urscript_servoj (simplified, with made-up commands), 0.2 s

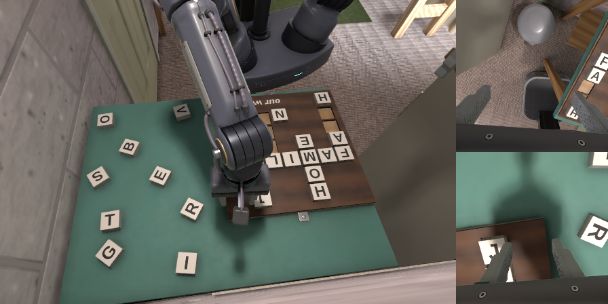R joints 14 34 6 81 -28 60 22, 543 -338 68, 6 -2 -100, -33 -94 0, 53. L joints -17 25 -7 73 -17 87 13, 501 200 244, 0 0 -100, 0 -100 0, 110. Torso joints 482. Base. Camera 697 -434 615, -44 20 -88, 38 92 1
right: servoj([0.2527, 0.6011, 0.1094, 1.4055, -0.4848, 1.0552, 0.3843])
right: rq_move(132)
left: servoj([-0.2977, 0.4287, -0.1143, 1.2698, -0.2965, 1.5166, 0.2188])
left: rq_move(0)
set_torso([0.482])
set_base([0.000, 0.000, 0.0000])

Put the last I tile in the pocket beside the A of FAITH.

right: servoj([0.3191, 0.6541, 0.0938, 1.2605, -0.4755, 1.0555, 0.3065])
set_base([0.000, 0.000, 0.0005])
